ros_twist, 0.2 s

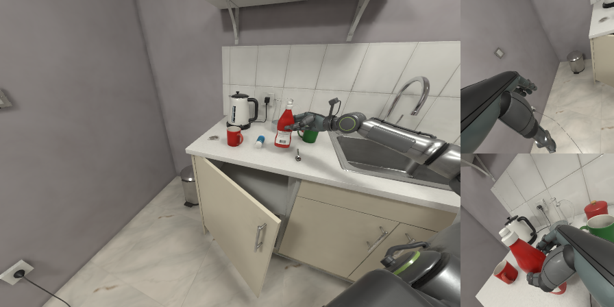R 664 -579 1067, 57 72 -41, 78 -62 0, 43, tips 18 25 148, 25 86 149, 4 86 149, -15 82 145, -33 103 130. L 440 403 1203, 0 0 -100, -100 0 0, 114, tips 18 13 147, 25 -124 148, 5 -124 149, -15 -125 145, -33 -123 122. Camera 135 -38 1345, 77 -35 -53, -41 -91 0

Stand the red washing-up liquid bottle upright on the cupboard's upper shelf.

right_twist: {linear: {x: -0.045, y: 0.121, z: 0.006}, angular: {x: 0.03, y: 0.00, z: 0.09}}
right_gripper: {position: 0.029}
right_thumb: {thumb_x: 0.000, thumb_y: 0.000, thumb_z: 0.000}
right_index: {index_x: 0.000, index_y: 0.000, index_z: 0.000}
right_middle: {middle_x: 0.000, middle_y: 0.000, middle_z: 0.000}
right_ring: {ring_x: 0.000, ring_y: 0.000, ring_z: 0.000}
right_little: {little_x: 0.000, little_y: 0.000, little_z: 0.000}
left_twist: {linear: {x: 0.001, y: -0.001, z: 0.000}, angular: {x: 0.00, y: 0.00, z: 0.00}}
left_gripper: {position: 0.114}
left_thumb: {thumb_x: 0.000, thumb_y: 0.000, thumb_z: 0.000}
left_index: {index_x: 0.000, index_y: 0.000, index_z: 0.000}
left_middle: {middle_x: 0.000, middle_y: 0.000, middle_z: 0.000}
left_ring: {ring_x: 0.000, ring_y: 0.000, ring_z: 0.000}
left_little: {little_x: 0.000, little_y: 0.000, little_z: 0.000}
